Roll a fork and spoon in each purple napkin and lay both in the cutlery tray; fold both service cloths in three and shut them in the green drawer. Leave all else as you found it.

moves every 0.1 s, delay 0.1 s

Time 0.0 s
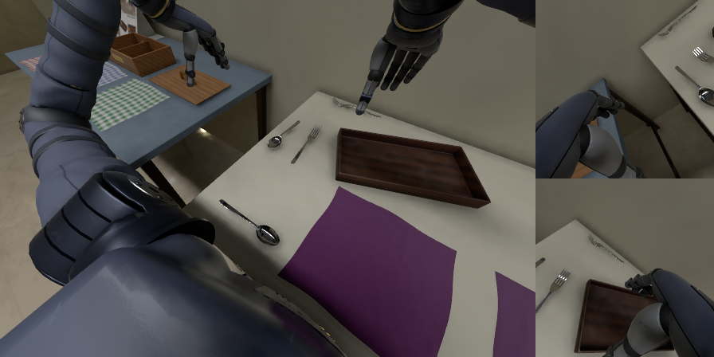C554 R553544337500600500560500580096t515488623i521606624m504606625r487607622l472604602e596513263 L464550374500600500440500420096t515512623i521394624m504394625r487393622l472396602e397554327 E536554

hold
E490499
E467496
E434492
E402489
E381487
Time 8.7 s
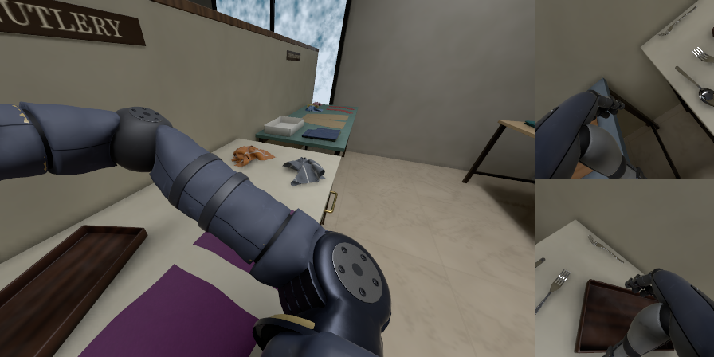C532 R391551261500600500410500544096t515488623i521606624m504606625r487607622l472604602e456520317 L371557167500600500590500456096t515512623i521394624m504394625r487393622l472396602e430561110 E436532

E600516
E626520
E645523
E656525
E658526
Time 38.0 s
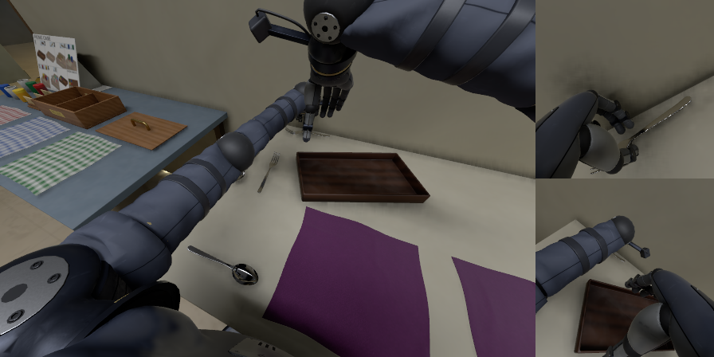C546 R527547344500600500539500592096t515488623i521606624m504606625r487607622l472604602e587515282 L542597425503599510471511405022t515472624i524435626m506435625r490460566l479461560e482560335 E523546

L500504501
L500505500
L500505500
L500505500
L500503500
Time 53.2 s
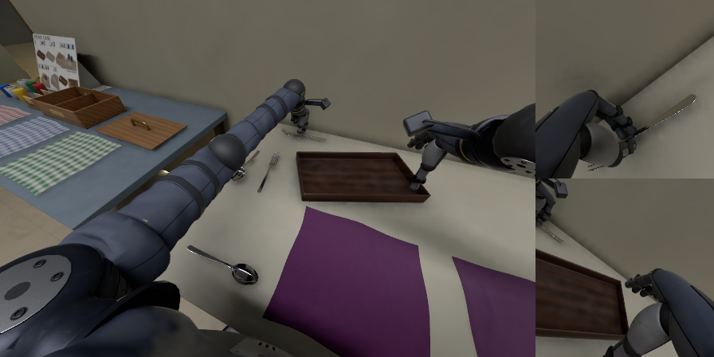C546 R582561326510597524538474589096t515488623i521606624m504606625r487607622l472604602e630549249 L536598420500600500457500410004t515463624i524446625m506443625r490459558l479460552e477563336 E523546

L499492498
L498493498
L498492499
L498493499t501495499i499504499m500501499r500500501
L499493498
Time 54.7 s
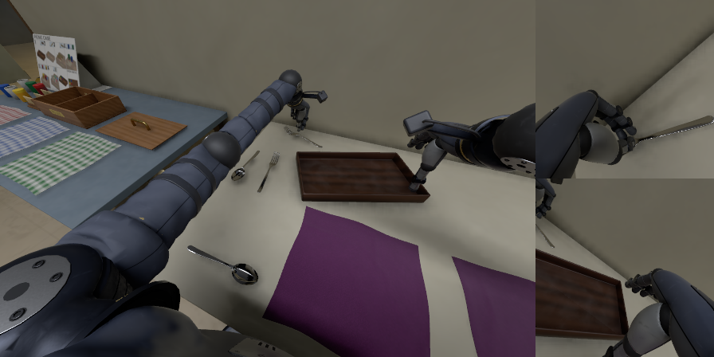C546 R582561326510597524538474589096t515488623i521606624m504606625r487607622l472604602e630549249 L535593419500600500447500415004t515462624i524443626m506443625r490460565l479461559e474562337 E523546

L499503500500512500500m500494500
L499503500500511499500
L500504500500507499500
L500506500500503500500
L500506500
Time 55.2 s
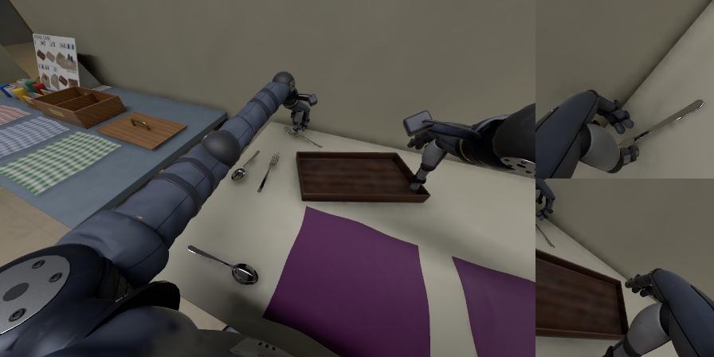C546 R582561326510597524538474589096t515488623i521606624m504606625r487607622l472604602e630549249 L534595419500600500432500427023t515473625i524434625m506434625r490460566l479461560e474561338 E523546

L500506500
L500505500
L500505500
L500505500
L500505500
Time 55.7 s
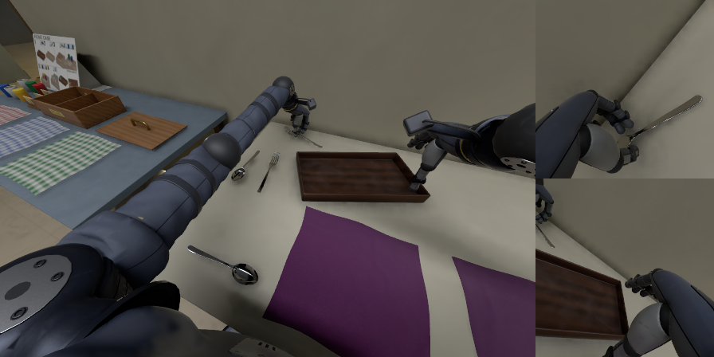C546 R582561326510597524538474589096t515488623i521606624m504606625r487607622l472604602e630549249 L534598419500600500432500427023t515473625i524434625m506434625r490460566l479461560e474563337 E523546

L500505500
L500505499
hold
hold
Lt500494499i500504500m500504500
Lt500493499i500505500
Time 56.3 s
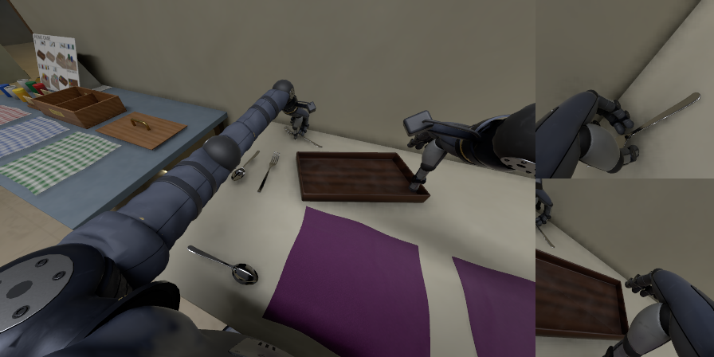C546 R582561326510597524538474589096t515488623i521606624m504606625r487607622l472604602e630549249 L534600419500600500432500427023t515472625i524434625m506434625r490460566l479461560e473564337 E523546

Lt500494500i500505500m500504500
Lt500496500i500505500m500504500
Lt500497500i500505500m500504500
Lt500496500i500505500m500505500
Lt500501500i500506500m500499500
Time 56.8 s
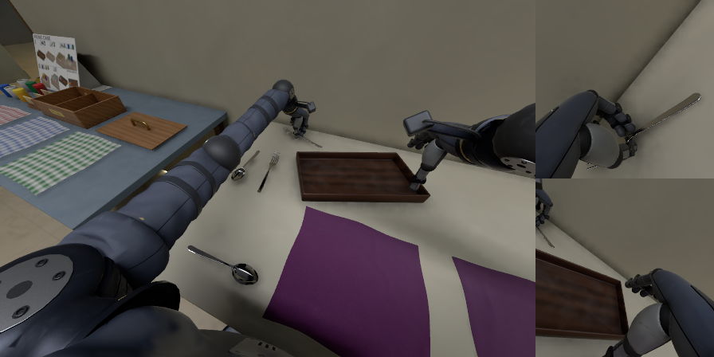C546 R582561326510597524538474589096t515488623i521606624m504606625r487607622l472604602e630549249 L534600419500600500432500427010t515466625i524442626m506440625r490460566l479461560e473564337 E523546

Lt500501500i500506500
Lt500496499i499501499m500503499
Lt501490497i499501498m500505498r500500498l500500498
Lt501492498i499500499m500504499r500500497
Ll501500497
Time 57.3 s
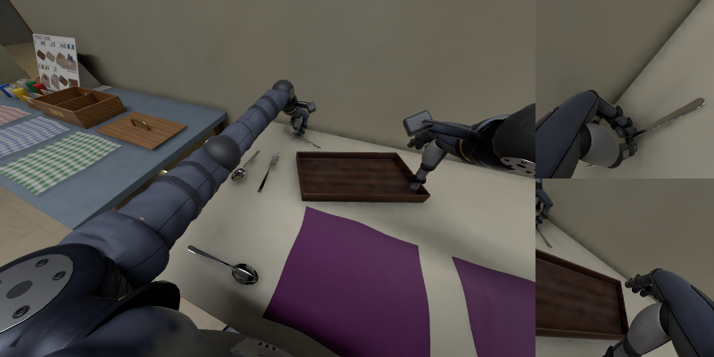C546 R582561326510597524538474589096t515488623i521606624m504606625r487607622l472604602e630549249 L534600419500600500432500427007t515465625i524446625m506441625r490460565l478461559e473564337 E523546

Li499503499r500500497
Lt500494499l501499498
Lr499499498l500499498
Lr499499498
Lm500504499l500499499
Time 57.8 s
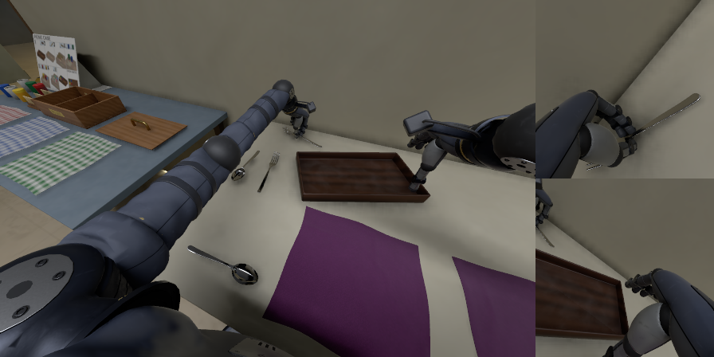C546 R582561326510597524538474589096t515488623i521606624m504606625r487607622l472604602e630549249 L534600419500600500432500427006t516464625i523445625m506441625r490459561l479460555e473564337 E523546

Lt499494498l500500499
Lr500499499l500500499
hold
L500498500t500493498
L500496500r500500499
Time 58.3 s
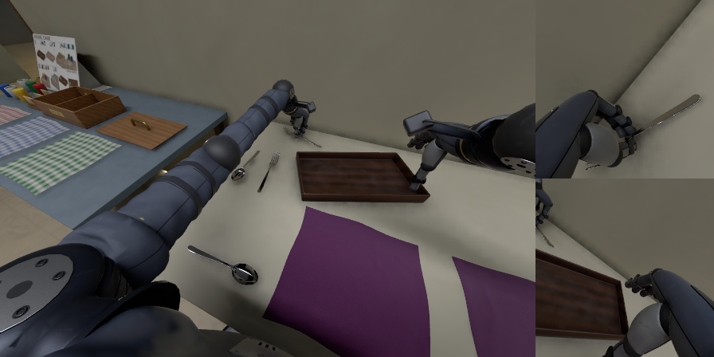C546 R582561326510597524538474589096t515488623i521606624m504606625r487607622l472604602e630549249 L534600419500600500432500427006t515464625i523445625m507441626r490458559l478460554e473564337 E523546

L500495500
L500495500m499504498l500499499
hold
Lt500492498r500499499
Lm500504498
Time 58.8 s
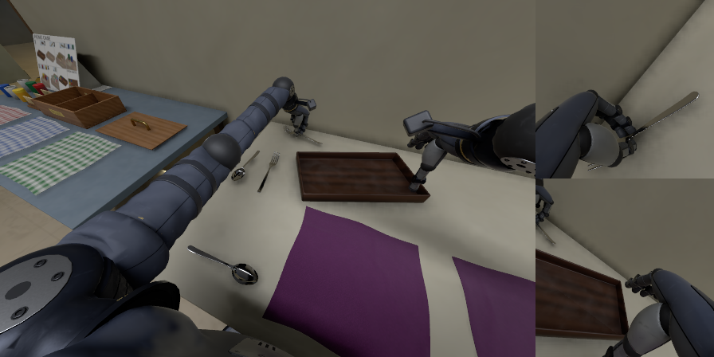C546 R582561326510597524538474589096t515488623i521606624m504606625r487607622l472604602e630549249 L534598419500600500432500427006t515464625i523445625m506441625r490458558l478459553e474563337 E523546

hold
L500499500
L499495500
L499490500
L498488499
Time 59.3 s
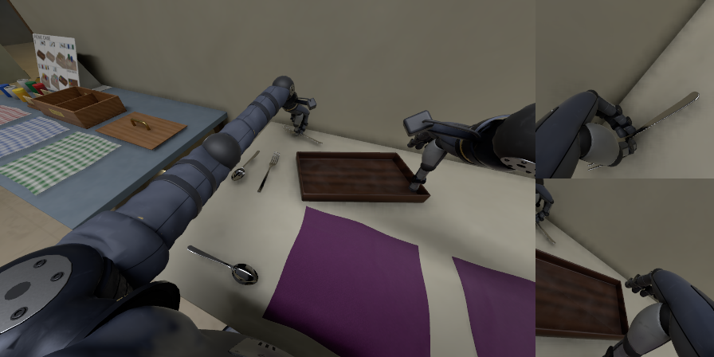C546 R582561326510597524538474589096t515488623i521606624m504606625r487607622l472604602e630549249 L534597419500600500432500427006t515464625i523445625m506441625r490457558l478459553e474563337 E523546

L498489499
L499491499
L499492498e496496502
L498494497500498500500e492500502
L497494496500496500500
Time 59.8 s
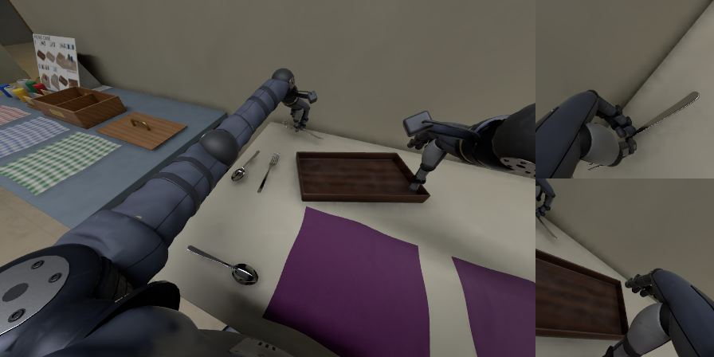C546 R582561326510597524538474589096t515488623i521606624m504606625r487607622l472604602e630549249 L533592418500600500432500427006t515464625i523445625m506441625r490457558l478459553e472561338 E523546

L497495493500495500500
L497495491500495500500
R500499499 L496495488500496500500
L494495486500496500500
L493495484500496500500
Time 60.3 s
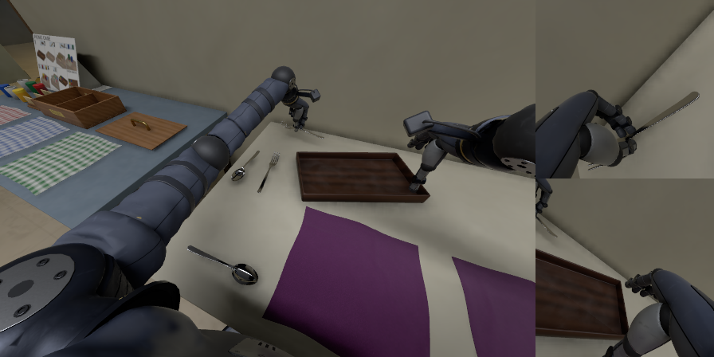C546 R582561325510597524538474589096t515488623i521606624m504606625r487607622l472604602e630549249 L531589413500600501439501421006t515464625i523445625m506441625r490457558l478459553e466565339 E523546

L493496483499495500500
L493497481499495500500
R500500500 L493497479500496500500
L492498478500496500500
L492499479499496500500
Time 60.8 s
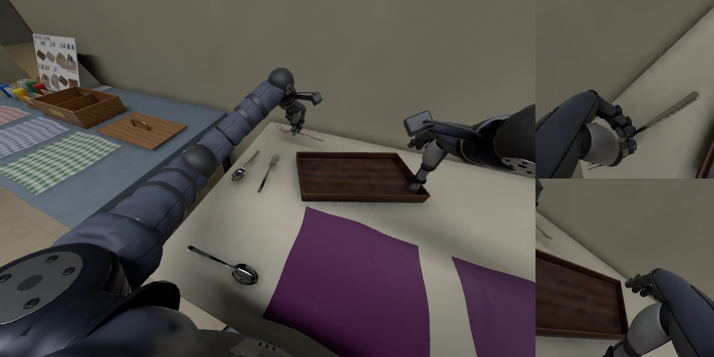C546 R582561325510597524538474589096t515488623i521606624m504606625r487607622l472604602e630549249 L528587403500600501446501416006t515464625i523445625m506441625r490457558l478459553e457572338 E523546

L495500487
hold
L500500500
hold
hold
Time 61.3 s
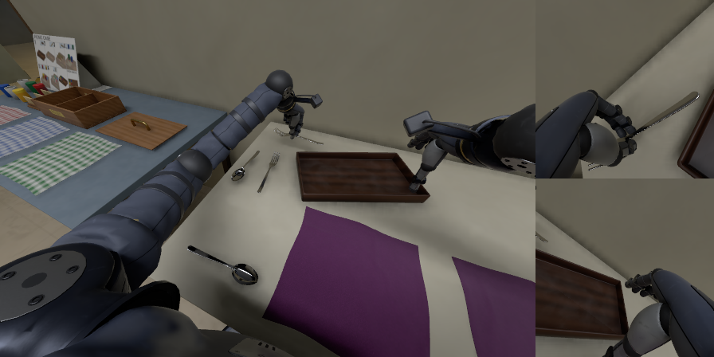C546 R582561325510597524538474589096t515488623i521606624m504606625r487607622l472604602e630549249 L526587398500600500448500414006t515464625i523445625m506441625r490457558l478459553e453575338 E523546

B493500500
B482500500
B469500499
L498496496501500500500 B458500499
B449500499
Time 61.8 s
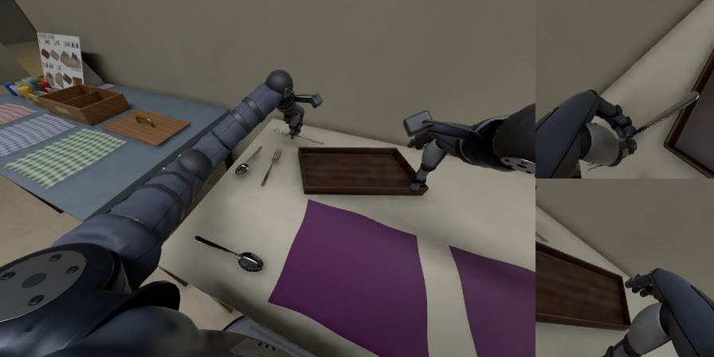C546 R581561325510597524538474589096t515488623i521606624m504606625r487607622l472604602e631548250 L526588398500600500448500414006t515464625i523445625m506441625r490457558l478459553e454575339 E523546

B443500499
B439500499
B438500499
B441500499
B447500499
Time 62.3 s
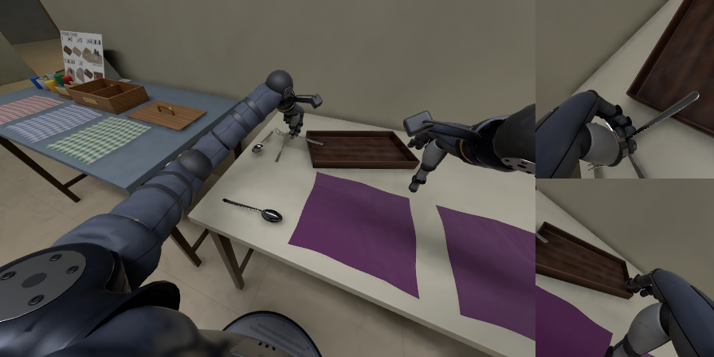C546 R582561326510597524538474589096t515488623i521606624m504606625r487607622l472604602e632549252 L526587398500600500448500414006t515464625i523445625m506441625r490457558l478459553e455575341 E523546

B454500499
B464500499
B476500499
B488500500
hold
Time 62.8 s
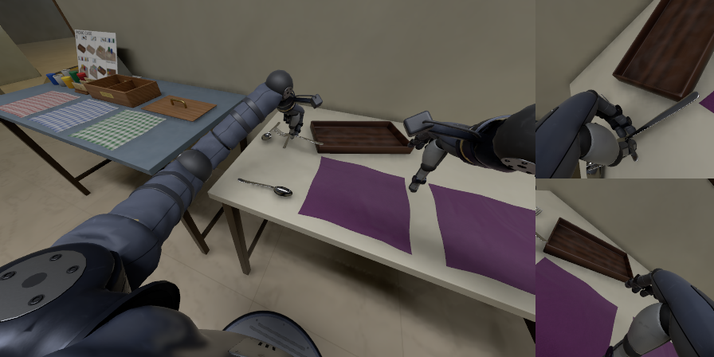C546 R582561326511596524538473589096t515488623i521606624m504606625r487607622l472604602e631549250 L526587399500600501448501414006t515464625i523445625m506441625r490457558l478459553e454575339 E523546

hold
hold
hold
hold
R500500500 L500500500
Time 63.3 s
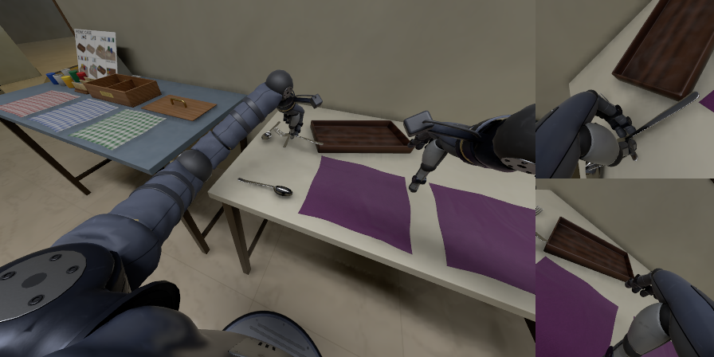C546 R582561325510597524538474589096t515488623i521606624m504606625r487607622l472604602e630549249 L526587398500600500448500414006t515464625i523445625m506441625r490457558l478459553e453575338 E523546

hold
Re500498499 Le499499499
Re501497499 Le499497499
Re501497498 Lt499492498i500502500m500505498e498497499
Re501496498 Le498496498
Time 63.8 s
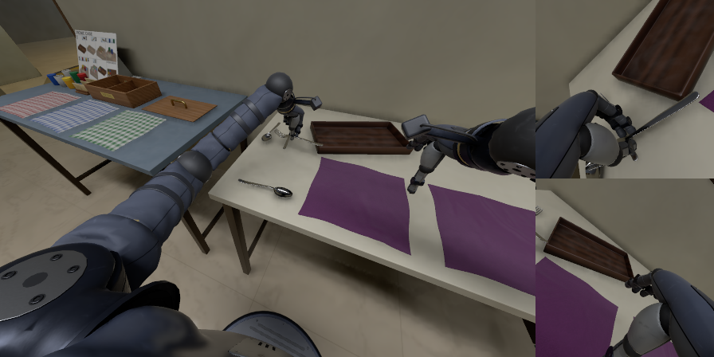C546 R582562326510597524538474589096t515488623i521606624m504606625r487607622l472604602e630550248 L526589398500600500448500414006t515464625i523445625m506441625r490457558l478459553e453576337 E523546

R500501500e501495498 L500501500e498495498
Re501495497 Le498495498
Re501494497 Le498495497
Re501493497 Le498493497
Re501492497 Le497492497
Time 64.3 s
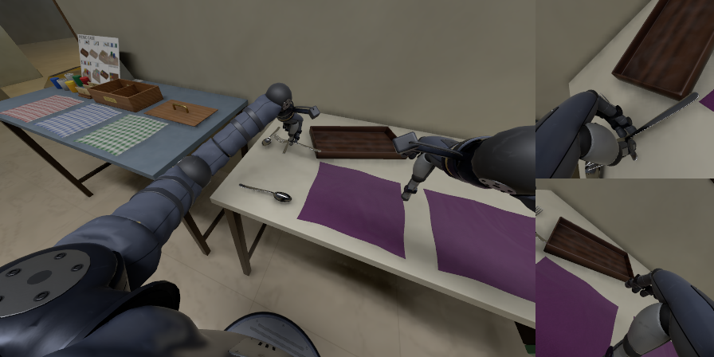C546 R582569326510597524538474589096t515488623i521606624m504606625r487607622l472604602e631553247 L526596398500600500448500414005t514464625i524445626m506441625r490457558l478459553e452580336 E523546

Re501492497 Le497492497
Re501492497 Le498491496
Re501491496 Le498490496
Re501490496 Le498490496
Re500491496 Le498490496
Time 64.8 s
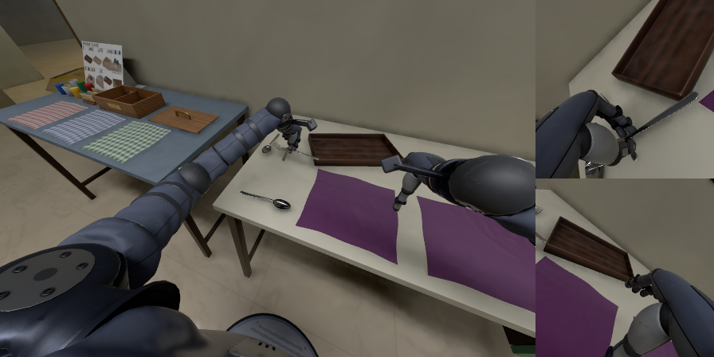C546 R582579326510597524538474589096t515488623i521606624m504606625r487607622l472604602e631558245 L526605398500600500448500414005t514464625i524445626m506441625r490457558l478459553e451584334 E523546

R500501500e500490496 Lt501493497e498489496
Re500490496 Le498489496
Re500490497 Le499490496
Re500491497 Le499489496
Re499490497 Le499489496
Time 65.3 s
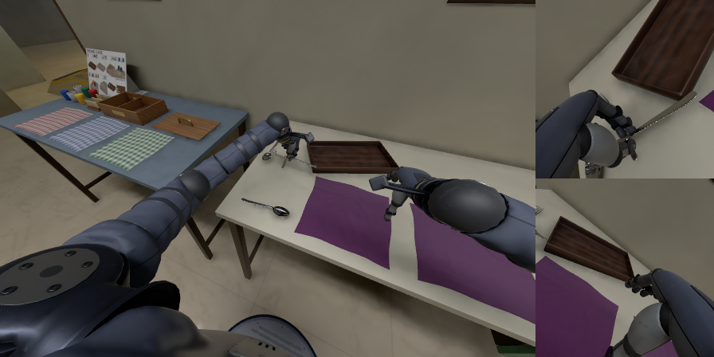C546 R582590326510597524538474589096t515488623i521606624m504606625r487607622l472604602e631563243 L526616398500600500448500414000t515460623i524446626m506444624r490457558l478459553e450589332 E523546

Re499490497 Lt500499500i500501499m500499500e500489496
Re499490497 Lt500501501r500501501l501501501e500488496
Re499490497 Le500488496
Re499490497 Lr500501502l501501501e500488496
Re499490497 Lm500501500l500500501e500488496
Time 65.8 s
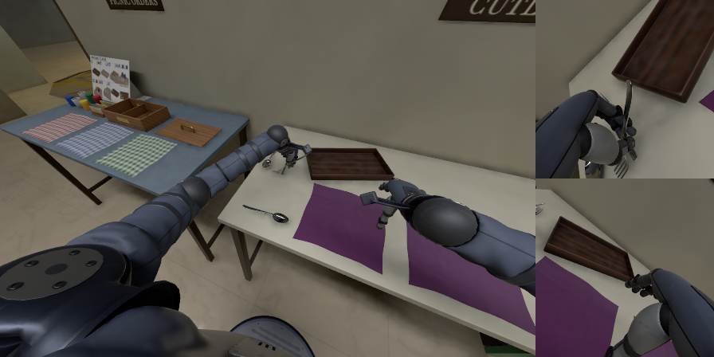C546 R582600326510597524538474589096t515488623i521606624m504606625r487607622l472604602e631568242 L526627398500600500448500414000t515460623i523447624m506444624r490458559l479460553e450593330 E523546

Re499489497 Le501488496
Re499489497 Le501487496
Re498489497 Lt500499499e501487496
Re498489498 Le501487496
R499499500e498490498 Le502487496
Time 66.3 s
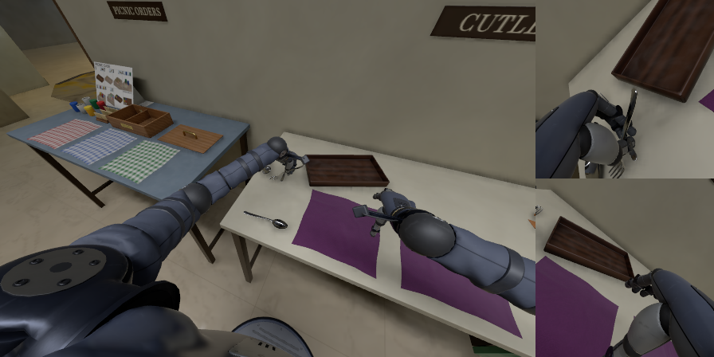C546 R582611326510597524538474589096t515488623i521606624m504606625r487607622l472604602e630573240 L526638398500600500448500414000t515460623i523447624m506444624r490459560l478460554e450597328 E523546

Re498489498 Lt500499500e502486496
R500500499e498488497 Le503486496
Re498488497 L500499500e503485496
Re498490498 Le502487497
Re498492499 Le502490497
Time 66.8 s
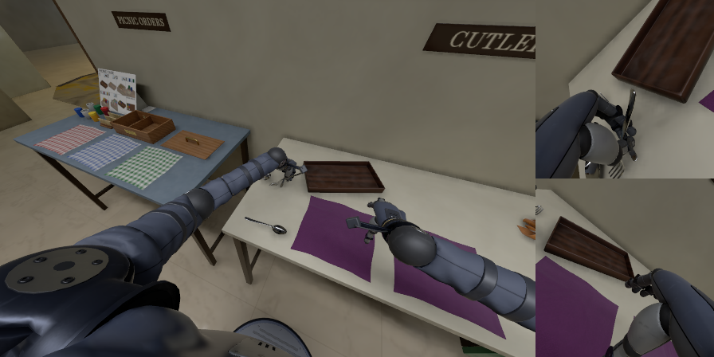C546 R582622325510597524538474589096t515488623i521606624m504606625r487607622l472604602e629578239 L526648398500600500448500414000t515459623i524447624m506444624r490459560l478460554e452600326 E523546

Re498494499 Le502493498
Re499495499 L500499500e502493498
R500499500 Le501494499
Re499496500 Le501495499
hold
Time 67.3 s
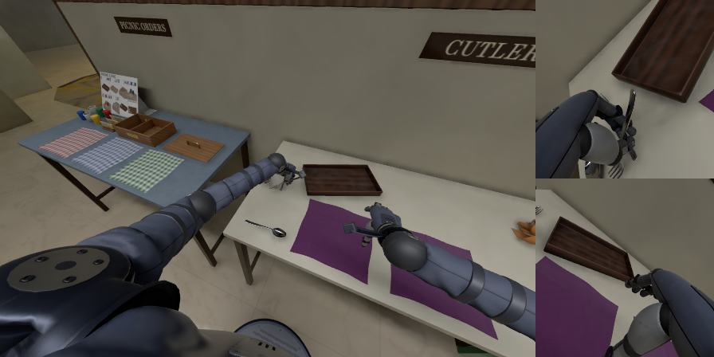C546 R582627325510597524538474589096t515488623i521606624m504606625r487607622l472604602e628580238 L526654398500600500448500414000t515459623i524447624m506444624r490459560l478460554e453601324 E523546

hold
Re500498500 Le500498500
hold
hold
hold
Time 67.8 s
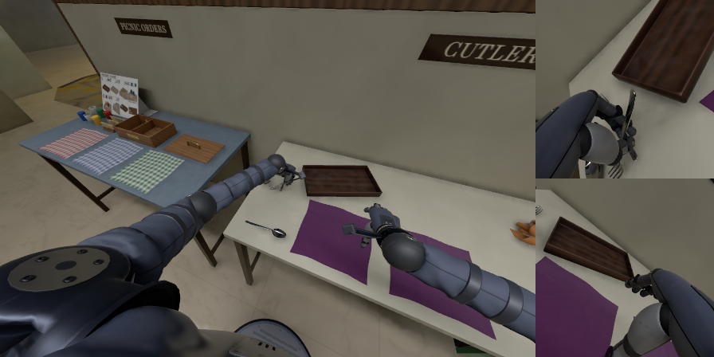C546 R582629325510597524538474589096t515488623i521606624m504606625r487607622l472604602e628580238 L526655398500600500448500414000t515459623i524447624m506444624r490459560l478460554e453601324 E523546

hold
E495503
E474513
E446527
E423539
E420540
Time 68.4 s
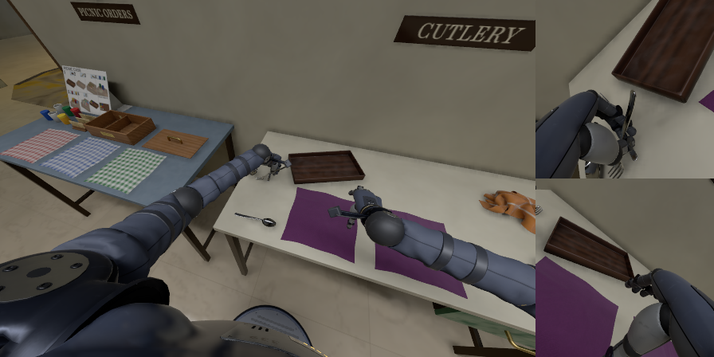C550 R568627337507597525525474593096t515488623i521606624m504606625r487607622l472604602e626578257 L503654401500600500460500408000t515459623i524447624m506444624r490459560l478460554e441599318 E515550

E439531
hold
hold
hold
hold
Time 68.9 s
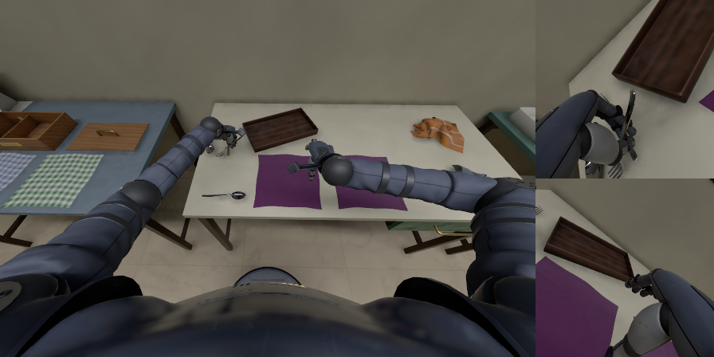C557 R540625352500597526501474597096t515488623i521606624m504606625r487607622l472604602e616576290 L460651398500600500485500401000t515459623i524447624m506444624r490459560l478460554e422597302 E500557

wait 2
L500499498
L500499490500499500500
L500500481500498500500
R499499499 L500501478500497500500
L500500479500497500500
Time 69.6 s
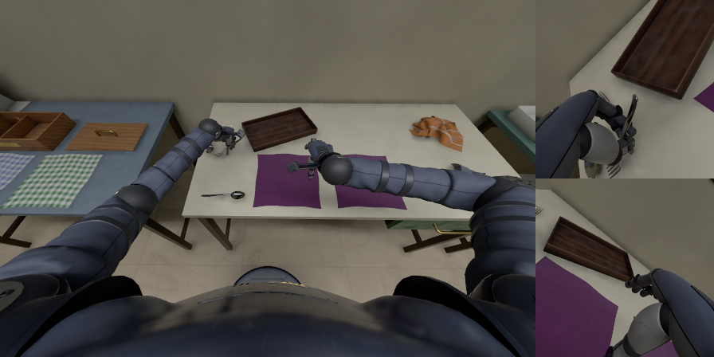C557 R540625353500597526501474597096t515488623i521606624m504606625r487607622l472604602e616576290 L460651394500600500487500401000t515459623i524447624m506444624r490459560l478460554e418599299 E500557

L500501481500498500500
L500502483499498500500
L500502485499497500500
L500501487500497500500
L500502489500498500500
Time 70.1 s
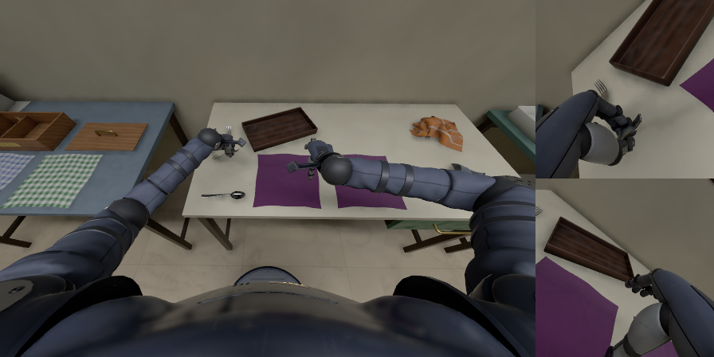C557 R539625352500597526501474597096t515488623i521606624m504606625r487607622l472604602e616576290 L460652384500600500492500400000t515459623i524447624m506444624r490459560l478460554e413604292 E500557

L500503491500498500500
L499506491
L499507492499498500500
L499510493
L500511493500498500500
